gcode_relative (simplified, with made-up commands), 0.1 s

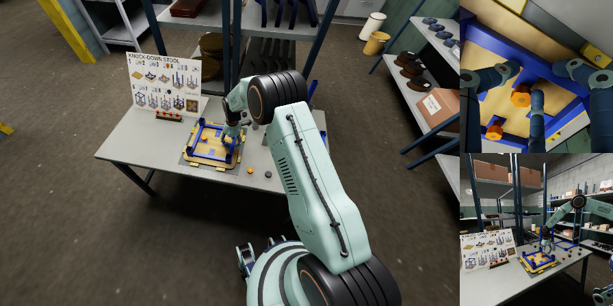R 573 69 57, -1 1 -100, -92 40 1, 40, tips 0 -30 146, 26 15 147, -20 13 145. Base. Camera 42 195 783, 54 -12 -84, -21 -98 0

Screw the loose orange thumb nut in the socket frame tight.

G91 G1 X-0.5 Y3.8 Z0.8 A0.0 B0.0 C0.0 S45.9
M100 (middle) -1.1 0.4 -0.5
